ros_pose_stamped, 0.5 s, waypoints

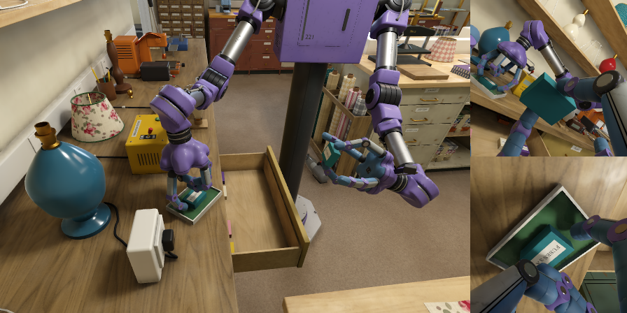R 656 -474 196, 10 14 -99, 51 84 17, 0, tips 0 34 114, 50 0 179, 0 -7 139, -49 0 179. L 626 -85 317, -16 -93 33, -3 34 94, 39, tips 0 28 178, 116 0 177, 1 -30 178, -116 0 177. Camera 1198 -380 736, -80 3 -60, 2 100 3
right_pose: {position: {x: 0.6559, y: -0.4736, z: 0.1960}, orientation: {x: 0.266, y: 0.960, z: 0.081, w: 0.027}}
right_gripper: {position: 0.0000}
right_thumb: {thumb_x: 0.0000, thumb_y: 0.0342, thumb_z: 0.1145}
right_index: {index_x: 0.0499, index_y: 0.0003, index_z: 0.1790}
right_middle: {middle_x: 0.0000, middle_y: -0.0075, middle_z: 0.1391}
right_ring: {ring_x: -0.0494, ring_y: 0.0000, ring_z: 0.1792}
left_pose: {position: {x: 0.6258, y: -0.0854, z: 0.3169}, orientation: {x: 0.574, y: -0.074, z: -0.035, w: 0.815}}
left_gripper: {position: 0.0386}
left_thumb: {thumb_x: 0.0000, thumb_y: 0.0282, thumb_z: 0.1781}
left_index: {index_x: 0.1155, index_y: 0.0000, index_z: 0.1772}
left_middle: {middle_x: 0.0007, middle_y: -0.0301, middle_z: 0.1785}
left_ring: {ring_x: -0.1160, ring_y: 0.0000, ring_z: 0.1767}

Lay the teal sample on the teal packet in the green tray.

right_pose: {position: {x: 0.6531, y: -0.4436, z: 0.2588}, orientation: {x: 0.237, y: 0.960, z: 0.148, w: 0.022}}
right_thumb: {thumb_x: 0.0000, thumb_y: 0.0343, thumb_z: 0.1210}
right_index: {index_x: 0.0500, index_y: 0.0004, index_z: 0.1789}
right_middle: {middle_x: 0.0000, middle_y: -0.0122, middle_z: 0.1303}
right_ring: {ring_x: -0.0492, ring_y: 0.0003, ring_z: 0.1792}
left_pose: {position: {x: 0.6294, y: -0.0850, z: 0.3182}, orientation: {x: 0.555, y: -0.047, z: -0.041, w: 0.829}}
left_gripper: {position: 0.0238}
left_thumb: {thumb_x: 0.0000, thumb_y: 0.0095, thumb_z: 0.1682}
left_index: {index_x: 0.1154, index_y: 0.0000, index_z: 0.1773}
left_middle: {middle_x: 0.0010, middle_y: -0.0011, middle_z: 0.1625}
left_ring: {ring_x: -0.1156, ring_y: 0.0000, ring_z: 0.1769}
